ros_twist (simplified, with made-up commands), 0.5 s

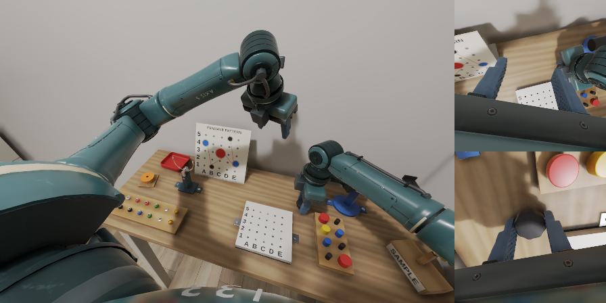R 515 27 23, 0 0 -100, -94 -34 0, 38. L 501 164 268, 49 -7 -87, -15 -99 -1, 62. Base. Head 33 39. Camera 101 47 513, 65 42 -63, 55 -84 0

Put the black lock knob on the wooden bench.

right_twist: {linear: {x: 0.000, y: 0.000, z: 0.002}, angular: {x: 0.00, y: 0.00, z: 0.00}}
right_gripper: {position: 0.050}
left_twist: {linear: {x: 0.000, y: 0.000, z: 0.000}, angular: {x: 0.00, y: 0.00, z: 0.00}}
left_gripper: {position: 0.062}
cmd_vel: {linear: {x: 0.000, y: 0.000}, angular: {z: 0.000}}
head: {pan: 0.00, tilt: 0.00}
